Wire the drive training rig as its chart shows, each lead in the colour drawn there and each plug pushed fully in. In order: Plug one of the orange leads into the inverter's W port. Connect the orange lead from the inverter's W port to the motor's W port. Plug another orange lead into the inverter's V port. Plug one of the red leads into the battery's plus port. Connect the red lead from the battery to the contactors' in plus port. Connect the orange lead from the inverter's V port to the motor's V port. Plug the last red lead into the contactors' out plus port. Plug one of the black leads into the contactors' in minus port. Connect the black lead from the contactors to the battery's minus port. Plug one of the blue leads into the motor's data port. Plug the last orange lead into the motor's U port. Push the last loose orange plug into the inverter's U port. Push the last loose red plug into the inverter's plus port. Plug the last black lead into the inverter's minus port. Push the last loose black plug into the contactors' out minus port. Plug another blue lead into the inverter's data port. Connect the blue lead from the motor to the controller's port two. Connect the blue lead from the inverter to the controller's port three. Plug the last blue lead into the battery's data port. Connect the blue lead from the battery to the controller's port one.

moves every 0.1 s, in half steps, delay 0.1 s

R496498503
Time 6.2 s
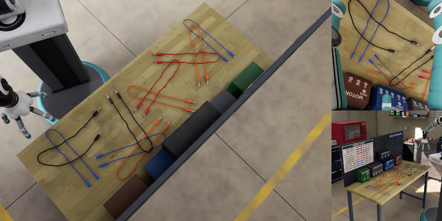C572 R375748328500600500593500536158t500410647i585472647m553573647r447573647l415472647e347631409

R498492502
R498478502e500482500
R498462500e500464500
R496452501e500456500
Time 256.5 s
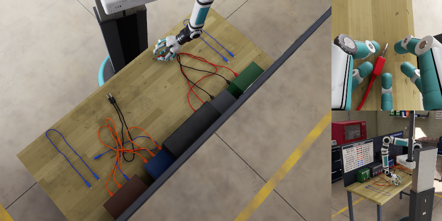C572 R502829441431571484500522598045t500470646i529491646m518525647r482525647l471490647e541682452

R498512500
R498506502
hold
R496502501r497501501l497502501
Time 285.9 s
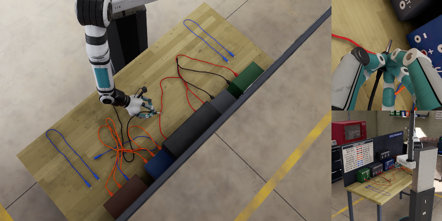C572 R493810349577563486464524410004t500492643i508498643m503507643r495514644l488490644e449674391

R533512481498536498500
R535514480498536498500r511475481
R535516478498536498500
R533520479498534498500
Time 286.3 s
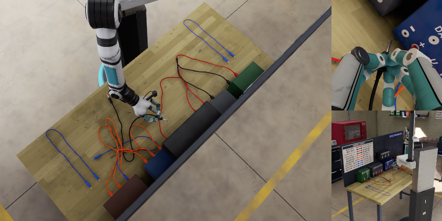C572 R501813343571561465441524423004t500492643i508498643m503507643r495514644l488490644e457676390

R533524479500534498500
R531526477498534498500
R527528480498530498500
R522528484498524498500
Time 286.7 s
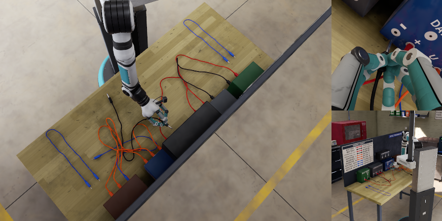C572 R508818337560560447424524440004t500492643i508498643m503507643r495514644l488490644e468681389

R516524487498518498500
R509516493498512500500l522519481
R502506498500506500500
hold
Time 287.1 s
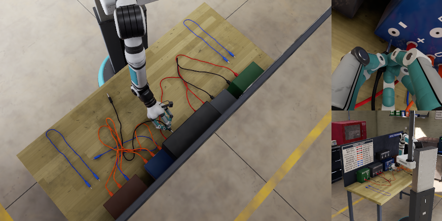C572 R512824334553559439416524451004t500492643i508498643m503507643r495514644l488490644e475687389

hold
R505498495
R511498490498500498500
R511498490
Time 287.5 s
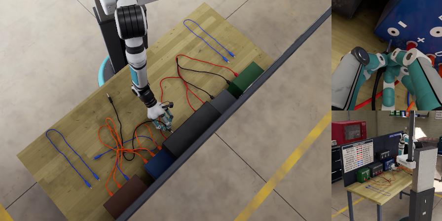C572 R513824333552559439416525452004t500492643i508498643m503507643r495514644l488490644e476687389

R509498491
R507498493
R505498495
R503498495
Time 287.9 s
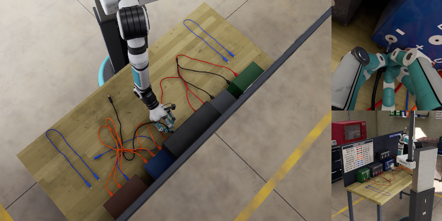C572 R515824331553558438416525452004t500492643i508498643m503507643r495514644l488490644e477688390

R505498493
R509498491
R511496490
R510496488
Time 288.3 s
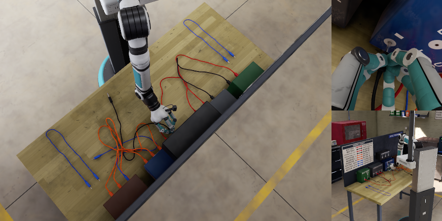C572 R517824329553558438416525452004t500492643i508498643m503507643r495514644l488490644e478688390

R512496486r511475480
R514498484
R516498483
R517496481r513476481l524515481
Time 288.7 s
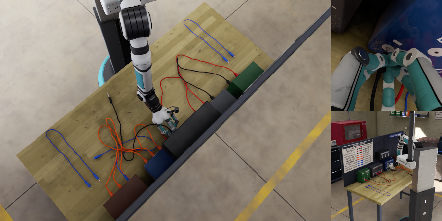C572 R519824327553559438416525452004t500492643i508498643m503507643r494514644l488490644e479689390

R519498479
Rl523515481
hold
hold
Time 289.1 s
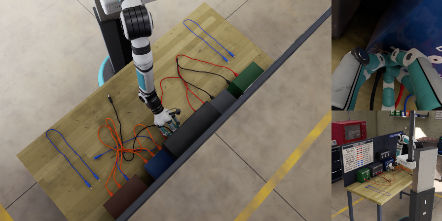C572 R520824325552559438416525452004t500492643i508498643m503507643r495514644l488490644e480689390

R505498493t500512492i480506484m489482484r511479484l521512484
R502498498t500498498i495501494m499496494r502491493l507506493
R500496500t500483503i514495502m511512502r492506501l490500501
R498496502t500479504i520493504m515518504r488511503l484498503
R491494509t500482505i518494504r487512504l483498504
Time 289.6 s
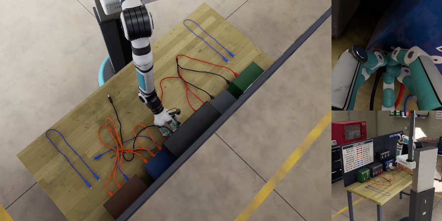C572 R521824325553558438416525452009t500487642i511496643m505508642r493515643l486489643e480689390

R486492514t500491502i515495504r489510503l487501503
R484486515i511496502r493506501l495502501
R481482519i505498501r498501500l499502500
R475472524i500500499r501499500
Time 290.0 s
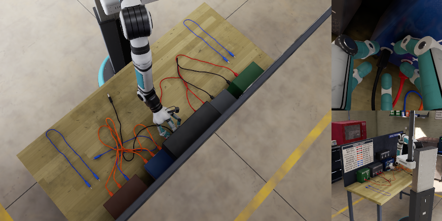C572 R519823327553558438416525452047t500469647i530490647m518524647r479527647l470490647e479687390

R472464529r503498500
R474458526i498501500
R477460524l501500500
R486476514
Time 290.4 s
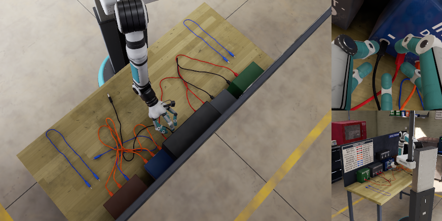C572 R513816333553558438416525452046t500469647i530490646m518525647r481526647l470490647e476679391

R495492505
hold
hold
B501499500
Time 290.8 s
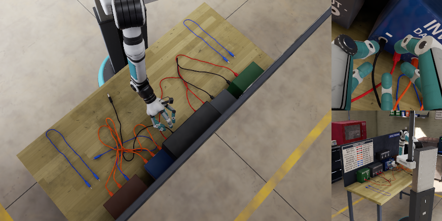C572 R512813335553558438416525452045t500469647i530491647m518525647r482525647l471490647e474676392

B504492500
B509479500
B515465500
B520455500
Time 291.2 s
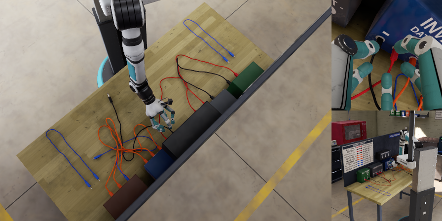C572 R509813332553558438416524452045t500469647i530491647m518525647r482525647l471490647e471676389

B522451500
B521452500
B518459500
B513471500
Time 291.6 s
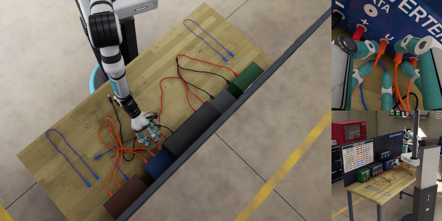C572 R492813315553558438416525452045t500469647i530491647m518525647r482525647l471490647e455676372

B506486500
hold
hold
hold
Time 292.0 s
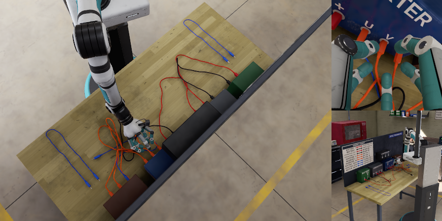C572 R486813309553558438416525452045t500469647i530491647m518525647r482525647l471490647e449676366

hold
hold
hold
hold
